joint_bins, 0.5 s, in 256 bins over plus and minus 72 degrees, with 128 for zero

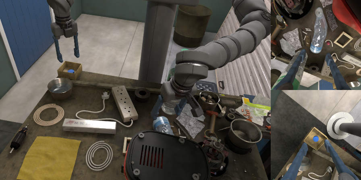R joints 7 89 -40 133 88 -81 -152, 285 -398 102, -1 0 -100, -69 72 1, 64. L joints 67 15 -78 65 117 -111 108, 562 57 108, -23 -9 -97, 40 -92 -1, 76. Camera 1093 -38 648, -76 -3 -65, -12 99 9

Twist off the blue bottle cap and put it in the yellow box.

done
